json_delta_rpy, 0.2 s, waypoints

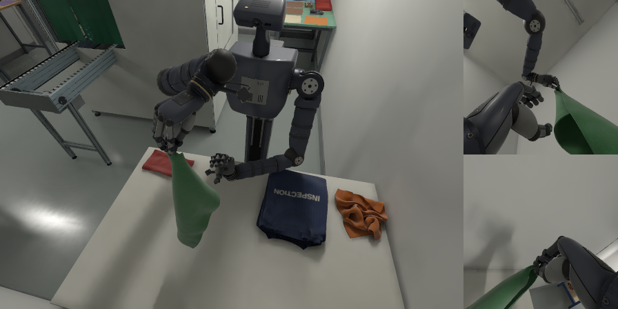R 675 -55 1386, 38 -20 -90, 82 -39 43, 0, tips 14 39 125, 22 51 126, 4 52 126, -12 47 121, -28 49 109. L 538 -20 1130, 90 13 42, 38 23 -89, 49, tips 15 -15 124, 21 -79 125, 4 -79 125, -12 -79 121, -28 -82 109. Base. Camera 960 198 1767, -62 -23 -75, -33 94 -1

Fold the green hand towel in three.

{"right": {"position": {"x": 0.5, "y": -1.3, "z": -2.9}, "rotation": {"roll": 3.0, "pitch": 6.3, "yaw": 1.2}, "thumb": {"thumb_x": 5.6, "thumb_y": 36.7, "thumb_z": -19.2}, "index": {"index_x": -4.1, "index_y": -21.6, "index_z": -10.2}, "middle": {"middle_x": 0.8, "middle_y": -11.0, "middle_z": -6.7}, "ring": {"ring_x": 0.0, "ring_y": -0.1, "ring_z": 0.0}}, "left": {"position": {"x": 0.1, "y": 0.0, "z": 0.0}, "thumb": {"thumb_x": 0.1, "thumb_y": 0.2, "thumb_z": 0.0}, "index": {"index_x": 0.0, "index_y": -0.1, "index_z": 0.0}, "ring": {"ring_x": 0.0, "ring_y": -0.2, "ring_z": 0.0}, "little": {"little_x": 0.3, "little_y": 0.4, "little_z": -0.1}}}
